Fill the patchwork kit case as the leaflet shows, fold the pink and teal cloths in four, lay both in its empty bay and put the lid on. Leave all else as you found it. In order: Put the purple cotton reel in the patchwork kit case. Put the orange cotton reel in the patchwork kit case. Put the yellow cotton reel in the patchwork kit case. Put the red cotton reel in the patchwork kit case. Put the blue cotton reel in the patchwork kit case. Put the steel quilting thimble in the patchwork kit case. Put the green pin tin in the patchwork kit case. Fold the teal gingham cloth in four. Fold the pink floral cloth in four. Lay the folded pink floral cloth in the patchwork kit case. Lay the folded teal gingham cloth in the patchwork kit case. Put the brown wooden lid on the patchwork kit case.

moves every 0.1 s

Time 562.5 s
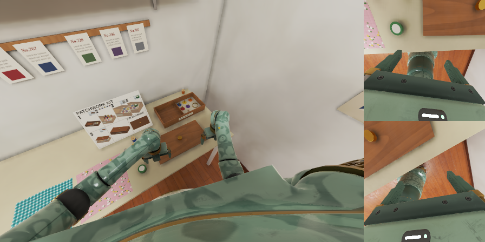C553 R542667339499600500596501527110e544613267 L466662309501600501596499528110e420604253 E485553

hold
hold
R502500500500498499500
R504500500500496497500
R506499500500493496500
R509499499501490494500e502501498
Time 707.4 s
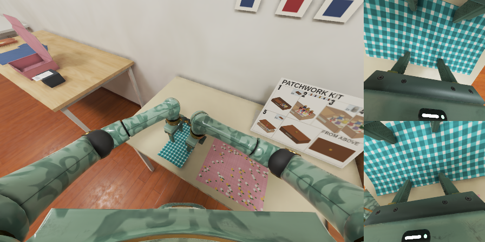C553 R512648324491599505555501584070e577594282 L491647337510599494446501416069e431586293 E501553

R501504500499501500490 L500504499500501500490
R500504499500501500490 L500505499499501500490
R500505499500500500490 L499504500499500500490
R500505499499500500490 L499504500499499500490
R501505499499500500490 L499504500500500500490
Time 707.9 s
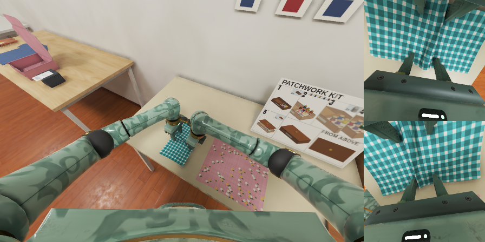C553 R511648324491600505555501583041e577594282 L491647337510599494445501416050e431586293 E501553

R501505499500500500490 L499504499500501500490
R501505499500500500490 L499504499499500500490
R500505499499501500490 L499504500499500500490
R501505499499501500490 L499504500500500500490
R501505500500500500490 L499504500500500500490
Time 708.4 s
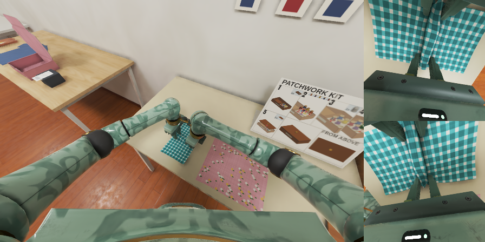C553 R512648324491600505556501583021e577594282 L491647337510599495445501417025e431586292 E501553

R501505499500500500490 L499504499499500501490
R501505499499500500494 L499504500499500501490
R501505499499500500494 L499504500500500500492
L499504500500500500494
L499504500500500500495
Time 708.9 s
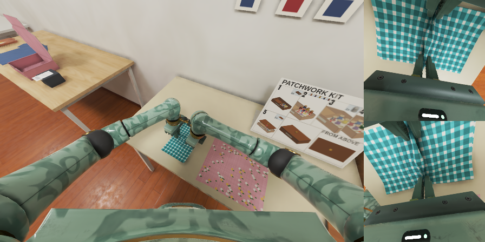C553 R512648324491600505555501583005e577594282 L491647336510599495445501417009e431586293 E501553

L499504500500500500495
hold
hold
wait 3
R501499499500500500500 L498499500499499501500
R501493500 L499493501
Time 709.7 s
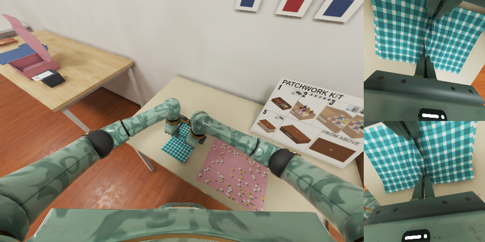C553 R512647323491599505555501583004e577594282 L491646336509599494445500416003e431586292 E501553

R502484503501499500500 L501484504
R504478504 L503477505
R505480505 L503479505
R504486505 L503485505500499501500
R502493503 L501493503
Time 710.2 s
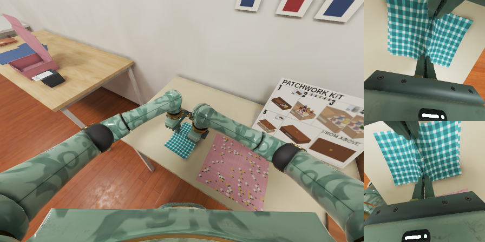C553 R513639326491599506554500584004e579591284 L493638338509599494446500416003e432582295 E501553

R501498500
hold
L500500500
hold
R501499500 L500499500
R502496502501500499500 L501495502501500499500
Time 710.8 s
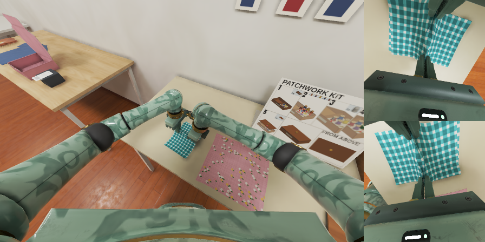C553 R513639326491599505554500584004e579590285 L493638338509599494446499416003e432582295 E501553

R504490506503500498500 L503490506503500498500
R509481512505500497500 L507481513505500497500
R513472517506500496500 L511473518507500496500
R515466521507501495500 L515466522508500495500
R515464522508500494500 L515463523509500495500
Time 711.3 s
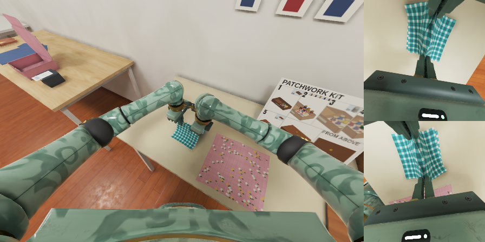C553 R518627333496599515554490583004e581584289 L497627346515599503446511416003e433577298 E501553

R514465521509500494500 L514464522509500495500
R513469518508500494500 L512469518508500495500
R507482508506500496500 L506481509506500496500
R499495497504500497500 L498494498504500497500
R491509487 L491509487
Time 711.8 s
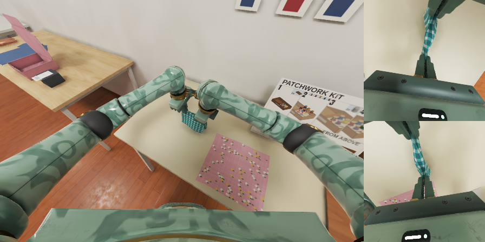C553 R522615340504596527553475581004e583577293 L502615352522596515448524418003e432574300 E501553

R487518480e492515493 L486518481
R485522477 L484523477
R485523476 L484524476
R484523475 L484524475
R484523475 L484524475
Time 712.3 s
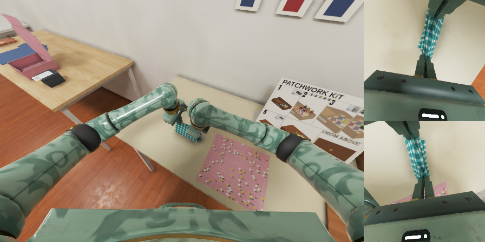C553 R515626328505596527553474581004e579585289 L495625341523596516448525419003e422582293 E501553

R484523476 L484524475
R485523476 L484523476
R485523476 L484523476
R485522476 L485523476
R485522477 L485523477
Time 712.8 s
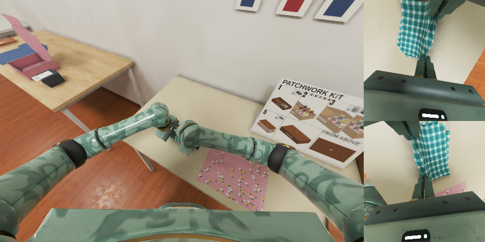C553 R507638316505596527553474581004e574593284 L487638329523596515448525418003e411589284 E501553

R486521478 L486521478
R489516483 L489516483
R493510488500500501500 L492510489
R497505495 L496505494500501500500
R499502498
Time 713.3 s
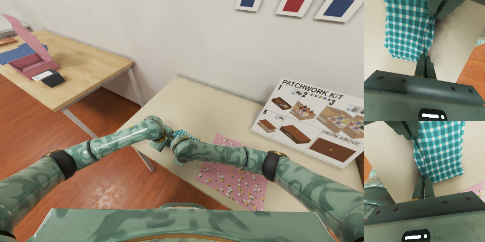C553 R502646309505596527553474581004e570597280 L482645321523596515448525419003e406592277 E501553

L500501500500500500490
hold
hold
hold
L500500500
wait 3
R500499500500500500519 L500501500500500500521
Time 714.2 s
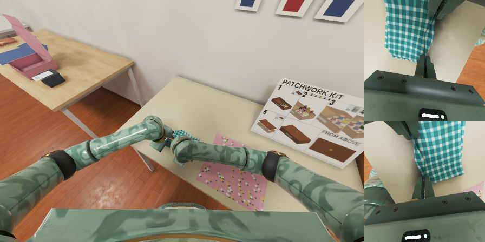C553 R502646309505596527553475581023e570597280 L482645321523596516448526419003e406592277 E501553

R500499499500501500500 L499501499500501500500
R497499495 L497501494
R493499490500499500500 L495499489500500500500
R489499483 L490498483500499500500
R486497479 L486497479
